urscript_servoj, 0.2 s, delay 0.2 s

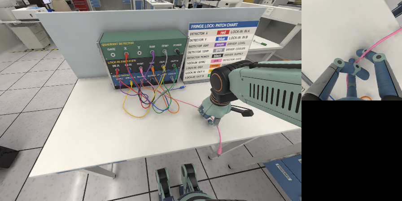R joints 10 -23 128 -16 54 -110, 302 -108 879, 10 -28 -96, -31 90 -30, 28, tips 0 28 103, 14 13 147, -16 10 148. Torso joints 36. Base. Head -9 49. Camera 96 199 1276, 65 -10 -75, -15 -99 0
servoj([0.1686, -0.4086, 2.2384, -0.2751, 0.9427, -1.9191])
rq_move(204)
set_thumb([0.000, 0.028, 0.103])
set_index([0.014, 0.013, 0.147])
set_middle([-0.016, 0.010, 0.148])
set_torso([0.036])
set_base([0.000, 0.000, 0.0000])
set_head([-0.1501, 0.8514])

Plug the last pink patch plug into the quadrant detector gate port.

servoj([0.2918, -0.3441, 2.1847, -0.2208, 0.8886, -2.0903])
rq_move(215)
set_thumb([0.000, 0.028, 0.102])
set_index([0.016, 0.000, 0.145])
set_middle([-0.011, 0.005, 0.144])
set_base([0.000, 0.000, -0.0004])
set_head([-0.1529, 0.8509])
